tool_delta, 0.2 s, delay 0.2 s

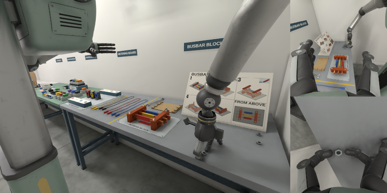R 207 387 428, 0 100 1, 75 -1 66, 28, tips 0 -24 128, 23 103 129, 0 22 130, -23 102 129. L -246 -61 866, 86 15 -48, -50 14 -85, 126, tips 0 76 145, 23 -74 147, 0 -74 147, -23 -74 147. Base. Camera 387, -2 29 96, 100 7 0

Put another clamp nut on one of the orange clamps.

R500500502500500500490t500505500i500501500m500495500r500500500 L500500500 B500500500
